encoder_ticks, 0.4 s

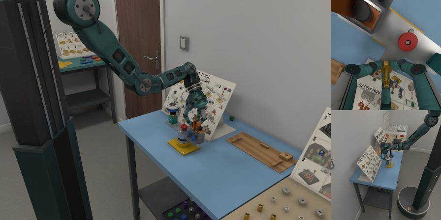R joints -48 30 65 -40 -97 -88, 435 295 955, 0 0 -100, -67 74 0, 20, tips 0 -18 152, 16 9 152, -16 9 152. Torso joints 844. Base. Camera 436 -755 1529, -12 89 -44, 99 13 -2
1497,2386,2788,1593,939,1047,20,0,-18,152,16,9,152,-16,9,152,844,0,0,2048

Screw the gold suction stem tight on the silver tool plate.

1528,2537,2501,1731,773,1523,5,0,-8,148,5,3,147,-4,2,146,844,0,0,2048
